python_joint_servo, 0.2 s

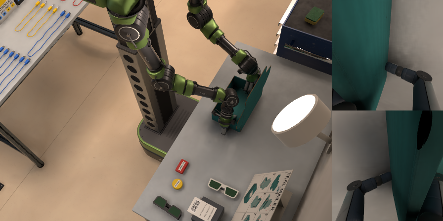R joints -23 5 65 -33 -83 -56, 450 -119 2, 9 11 -99, 2 99 11, 4, tips 0 1 127, 12 22 129, -12 23 130. L joints -14 0 72 -28 -71 -66, 458 147 3, 15 -26 -95, 6 96 -26, 9, tips 0 2 125, 12 -24 130, -12 -24 130. Torso joints 807. Base. Camera 821 -953 1832, -34 37 -86, 85 51 -12
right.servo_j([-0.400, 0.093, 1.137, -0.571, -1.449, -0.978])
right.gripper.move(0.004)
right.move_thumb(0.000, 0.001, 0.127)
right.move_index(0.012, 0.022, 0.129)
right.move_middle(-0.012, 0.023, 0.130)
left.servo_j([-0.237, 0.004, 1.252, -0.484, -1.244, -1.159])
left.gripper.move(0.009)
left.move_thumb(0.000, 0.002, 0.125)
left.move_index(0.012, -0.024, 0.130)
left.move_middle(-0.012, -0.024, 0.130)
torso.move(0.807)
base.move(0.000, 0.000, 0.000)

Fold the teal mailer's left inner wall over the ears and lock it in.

right.servo_j([-0.400, 0.097, 1.125, -0.573, -1.446, -0.977])
right.gripper.move(0.000)
right.move_thumb(0.000, 0.006, 0.125)
right.move_index(0.012, 0.015, 0.126)
right.move_middle(-0.012, 0.017, 0.128)
left.servo_j([-0.225, 0.015, 1.194, -0.468, -1.184, -1.160])
left.gripper.move(0.007)
left.move_thumb(0.000, 0.001, 0.127)
left.move_index(0.012, -0.023, 0.129)
left.move_middle(-0.012, -0.023, 0.130)
torso.move(0.806)
